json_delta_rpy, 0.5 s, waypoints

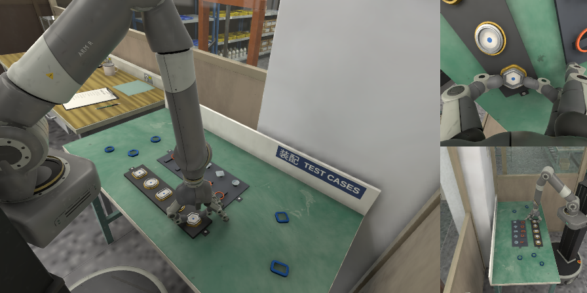R 283 -290 17, 0 0 -100, 59 -80 0, 37, tips 0 -32 158, 30 108 170, 0 28 160, -30 106 170. Base. Camera -180 -493 685, 78 22 -58, 31 -95 6

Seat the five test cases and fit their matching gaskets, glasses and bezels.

{"arm": {"position": {"x": 0.1, "y": 0.0, "z": -0.6}, "grip": 0.30, "thumb": {"thumb_x": 0.0, "thumb_y": -3.3, "thumb_z": 0.0}, "index": {"index_x": 0.0, "index_y": 10.9, "index_z": -8.0}, "middle": {"middle_x": 0.0, "middle_y": 4.1, "middle_z": 0.0}, "ring": {"ring_x": 0.0, "ring_y": 13.7, "ring_z": -9.3}}, "base": {"forward": 0.1, "left": 0.0, "turn_left": 0.0}}
